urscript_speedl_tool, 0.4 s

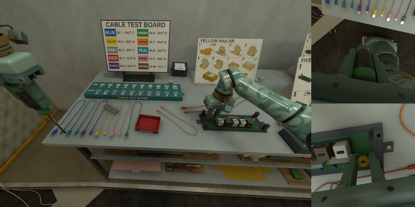R 275 434 381, 1 100 0, -100 1 -4, 23. L -307 204 226, 0 100 0, 100 0 -7, 29. Base. Camera 475, 0 68 74, 100 0 0

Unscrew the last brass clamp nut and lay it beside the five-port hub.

speedl(in_tool([0.001, -0.002, 0.002, 0.00, 0.00, -0.56]), a=5) # right
rq_move(254) # right
speedl(in_tool([0.000, 0.000, 0.000, 0.00, 0.00, 0.00]), a=5) # left
rq_move(211) # left
set_base([0.000, 0.000, 0.000])
